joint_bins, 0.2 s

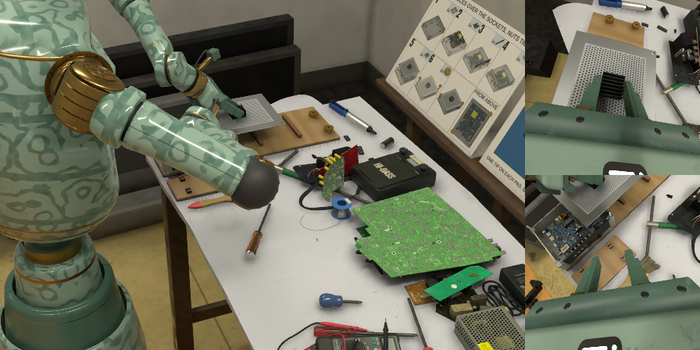R joints 68 37 -99 127 33 -61 -107, 395 -2 118, 44 57 -69, 80 -61 1, 40. L joints 85 44 -118 117 30 -77 -54, 515 185 98, 74 -4 -67, -6 -100 1, 36. Torso joints 318. Base. Camera -199 -1526 1159, 35 75 -56, 91 -42 0

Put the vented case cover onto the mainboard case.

128 128 128 128 128 128 128 93 116 139 125 158 120 98 144 59 128 128 128 128
